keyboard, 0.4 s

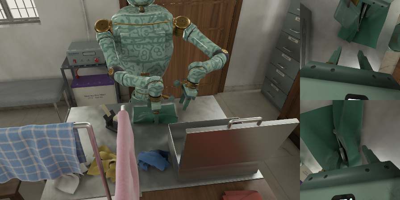R 10 749 864, 0 100 -1, 5 -1 -100, 74. L 156 680 879, -27 96 -2, -10 0 100, 50. Base. Camera 769, -2 59 81, 100 3 0

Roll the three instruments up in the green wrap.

R> f3 s1 e1
